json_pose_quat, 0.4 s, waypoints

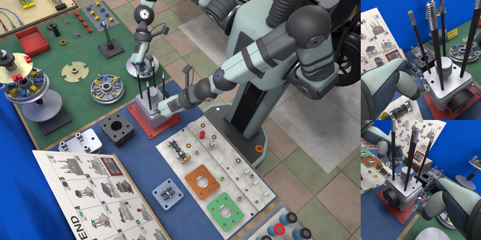R 420 -214 134, -10 49 -86, 98 19 0, 0, tips 14 29 90, 16 46 92, 5 37 57, -8 35 50. L 473 -76 130, -5 -50 -86, -99 11 -1, 0, tips 15 -29 90, 16 -46 92, 6 -37 56, -8 -35 50. Base. Camera 744 301 880, -34 -35 -88, -76 64 4
{"right": {"position": [0.420, -0.214, 0.134], "rotation": [0.201, -0.616, -0.744, -0.165], "gripper": 0.000, "thumb": [0.014, 0.029, 0.090], "index": [0.016, 0.046, 0.092], "middle": [0.005, 0.037, 0.057], "ring": [-0.008, 0.035, 0.050]}, "left": {"position": [0.473, -0.076, 0.130], "rotation": [0.192, 0.643, -0.720, 0.179], "gripper": 0.000, "thumb": [0.015, -0.029, 0.090], "index": [0.016, -0.046, 0.092], "middle": [0.006, -0.037, 0.056], "ring": [-0.008, -0.035, 0.050]}, "base": [0.000, 0.000, 0.000]}

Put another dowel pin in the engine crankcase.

{"right": {"position": [0.463, -0.195, 0.128], "rotation": [0.183, -0.685, -0.680, -0.185], "thumb": [0.015, 0.032, 0.089], "index": [0.017, 0.043, 0.090], "middle": [0.005, 0.037, 0.056], "ring": [-0.008, 0.035, 0.051]}, "left": {"thumb": [0.015, -0.032, 0.089], "index": [0.017, -0.042, 0.090], "middle": [0.006, -0.037, 0.057]}}
